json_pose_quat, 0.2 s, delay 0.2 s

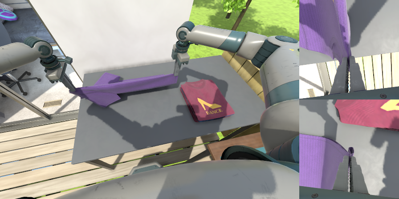R 650 -299 1038, 0 0 -100, -100 0 0, 5. L 656 330 1037, 1 1 -100, -100 0 -1, 5. Base. Head -12 55. Camera 125 -15 1571, 56 -12 -82, -21 -98 0
{"right": {"position": [0.650, -0.299, 1.038], "rotation": [0.000, 0.706, -0.709, 0.003], "gripper": 0.005}, "left": {"position": [0.656, 0.330, 1.037], "rotation": [0.004, -0.706, 0.708, 0.000], "gripper": 0.005}, "base": [0.000, 0.000, 0.000], "head": [-0.211, 0.962]}

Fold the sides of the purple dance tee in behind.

{"right": {"position": [0.625, -0.299, 1.025], "rotation": [-0.002, 0.706, -0.708, 0.006], "gripper": 0.006}, "left": {"position": [0.630, 0.330, 1.025], "rotation": [0.006, -0.706, 0.708, -0.003], "gripper": 0.006}, "head": [-0.213, 0.960]}
